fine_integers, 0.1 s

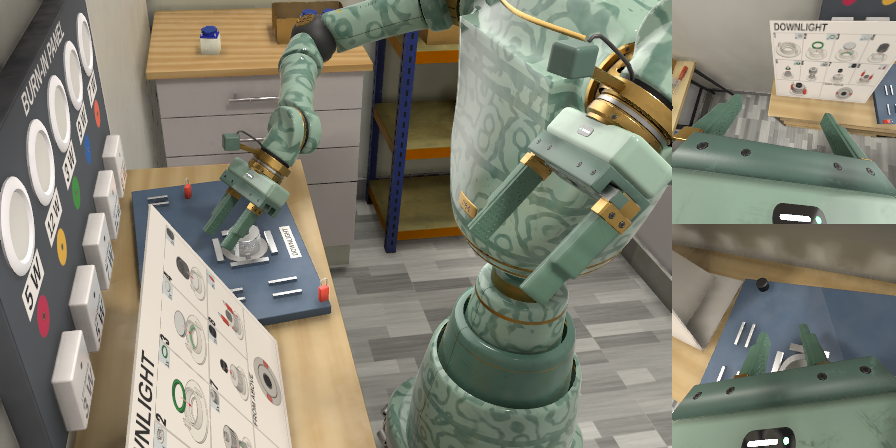R 558 -70 80, 68 30 -67, 41 -91 1, 42. L 389 454 402, 67 8 -74, -17 -95 -25, 110. Base. Camera 658 810 722, -26 -77 -58, -95 30 3
55845,-7048,8034,-26715,-5779,-11844,4181,38891,45356,40213,-27523,3711,-10407,11000,0,0,0

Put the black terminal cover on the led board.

60351,-3642,7358,-26355,-5439,-12677,4289,38917,45378,40167,-27527,3716,-10413,11000,0,-13,-3
